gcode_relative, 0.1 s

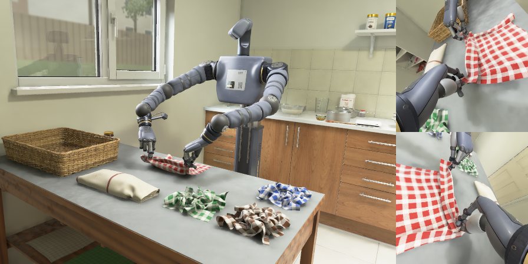R 687 -118 63, 0 0 -100, 56 83 0, 0, tips 10 50 120, 21 38 121, 6 64 124, -10 42 56, -22 42 51. L 685 122 62, 0 0 -100, -43 90 0, 0, tips 18 -64 118, 24 -70 125, 5 -35 116, -10 -42 56, -22 -42 51. Base. Camera 1664 813 463, -81 -55 -21, -57 82 4

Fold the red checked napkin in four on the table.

T1 G91 G1 X1.0 Y0.1 Z-0.1 A0.0 B0.0 C0.0 S0.4
